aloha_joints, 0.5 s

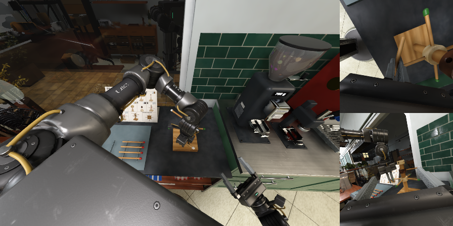R joints 22 55 -89 117 36 25 -144, 373 -130 1092, 48 84 24, 87 -50 0, 110. L joints 89 10 -116 112 -71 -14 93, 432 114 1001, 9 8 -99, 99 -14 8, 9. Torso joints 916. Base. Camera 120 36 1610, 58 31 -75, 47 -88 0
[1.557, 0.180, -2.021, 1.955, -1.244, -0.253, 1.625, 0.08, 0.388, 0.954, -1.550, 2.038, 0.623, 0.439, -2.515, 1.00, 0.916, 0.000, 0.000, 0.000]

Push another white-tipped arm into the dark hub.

[1.593, 0.014, -2.041, 1.931, -1.237, -0.666, 1.653, 0.00, 0.388, 0.953, -1.550, 2.037, 0.622, 0.440, -2.515, 1.00, 0.917, 0.000, 0.000, 0.000]
